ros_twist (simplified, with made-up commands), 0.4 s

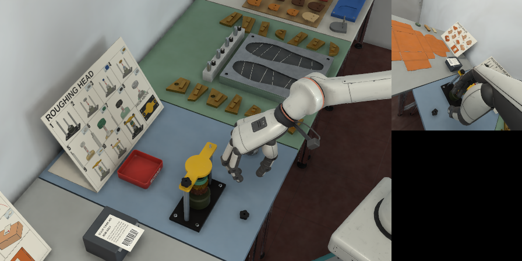R 423 258 215, 0 1 -100, 65 76 1, 36, tips 21 38 176, 34 95 178, 9 95 178, -14 57 94, -31 55 84. Base. Camera -92 1006 1350, 47 -49 -73, -72 -69 0

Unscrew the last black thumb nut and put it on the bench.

twist: {linear: {x: 0.023, y: 0.030, z: 0.076}, angular: {x: 0.00, y: 0.00, z: -0.67}}
gripper: {position: 0.036}
thumb: {thumb_x: 0.000, thumb_y: 0.000, thumb_z: 0.000}
index: {index_x: 0.000, index_y: 0.000, index_z: 0.000}
middle: {middle_x: 0.000, middle_y: 0.000, middle_z: 0.000}
ring: {ring_x: 0.000, ring_y: 0.000, ring_z: 0.000}
little: {little_x: 0.000, little_y: 0.000, little_z: 0.000}
cmd_vel: {linear: {x: 0.000, y: 0.000}, angular: {z: 0.000}}
